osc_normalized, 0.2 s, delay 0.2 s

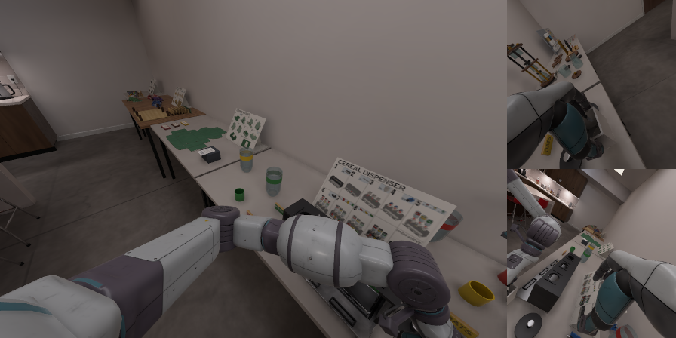R 578 -421 364, 13 22 -97, 49 83 26, 60, tips 21 3 153, 21 112 154, 8 55 93. L 390 -273 126, 1 0 -100, 41 91 0, 61, tips 22 -15 153, 30 -96 155, 6 -97 155. Base. Camera 197 35 683, 76 33 -56, 39 -92 0

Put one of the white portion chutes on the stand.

[0.000, 0.000, 0.000, 0.000, 0.000, 0.000, -0.01, 0.000, 0.000, 0.000, 0.000, 0.000, 0.000, 0.000, 0.000, 0.000, 0.073, 0.058, 0.219, -0.015, 0.008, 0.213, 0.23, 0.000, 0.000, 0.000, 0.000, 0.000, 0.000, 0.000, 0.000, 0.000, 0.000, 0.000, 0.000]
